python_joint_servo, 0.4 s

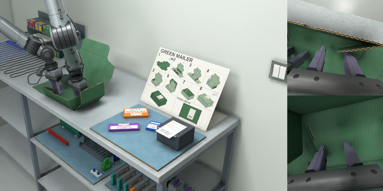R joints -1 32 -65 84 -7 -50 64, 208 -153 866, 13 3 -99, -19 98 0, 44. L joints -25 1 -46 80 20 -50 38, 131 -43 896, 8 -18 -98, -20 96 -19, 45. Torso joints 767. Base. Camera -453 -1580 1701, 53 71 -47, 80 -60 1
right.servo_j([-0.026, 0.551, -1.137, 1.467, -0.128, -0.871, 1.116])
right.gripper.move(0.044)
left.servo_j([-0.431, 0.010, -0.806, 1.403, 0.342, -0.874, 0.659])
left.gripper.move(0.045)
torso.move(0.767)
base.move(0.000, 0.000, 0.000)

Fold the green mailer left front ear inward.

right.servo_j([-0.022, 0.538, -1.152, 1.433, -0.107, -0.849, 1.107])
left.servo_j([-0.436, 0.022, -0.803, 1.424, 0.344, -0.888, 0.655])
torso.move(0.766)
